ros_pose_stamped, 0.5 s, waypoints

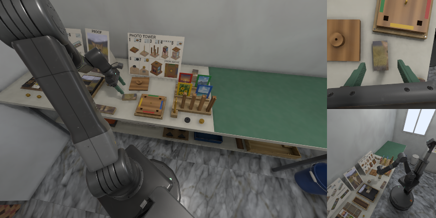R 448 -325 103, -24 -23 -94, -70 71 0, 71. Camera -121 -58 646, 38 -45 -80, -77 -64 0
pose: {position: {x: 0.4479, y: -0.3248, z: 0.1032}, orientation: {x: 0.373, y: -0.913, z: 0.061, w: 0.155}}
gripper: {position: 0.0709}

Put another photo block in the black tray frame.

pose: {position: {x: 0.4238, y: -0.3529, z: 0.0257}, orientation: {x: 0.358, y: -0.919, z: 0.059, w: 0.156}}
